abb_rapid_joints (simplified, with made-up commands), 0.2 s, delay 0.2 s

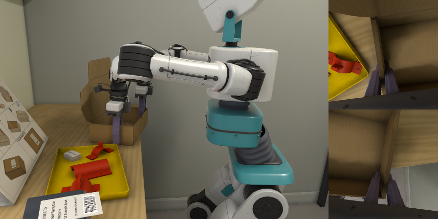R joints 98 37 -100 109 -91 87 -108, 435 -165 834, 6 -10 -99, 0 -99 10, 16. L joints 101 26 -108 96 -84 75 -112, 474 95 816, 5 -1 -100, 0 -100 1, 9. Torso joints 269. Base. Camera 181 967 1201, 12 -95 -27, -99 -14 3
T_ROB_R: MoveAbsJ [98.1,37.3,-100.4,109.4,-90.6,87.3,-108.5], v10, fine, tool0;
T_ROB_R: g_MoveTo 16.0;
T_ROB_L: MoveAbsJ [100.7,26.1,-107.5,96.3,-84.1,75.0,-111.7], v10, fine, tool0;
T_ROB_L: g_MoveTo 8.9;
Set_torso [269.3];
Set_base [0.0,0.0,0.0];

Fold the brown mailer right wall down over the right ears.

T_ROB_R: MoveAbsJ [99.4,29.8,-104.4,106.1,-91.4,92.1,-105.4], v150, fine, tool0;
T_ROB_R: g_MoveTo 9.4;
T_ROB_L: MoveAbsJ [100.5,26.2,-107.6,96.3,-84.2,74.6,-111.7], v10, fine, tool0;
T_ROB_L: g_MoveTo 6.1;
Set_base [0.1,0.0,0.0];
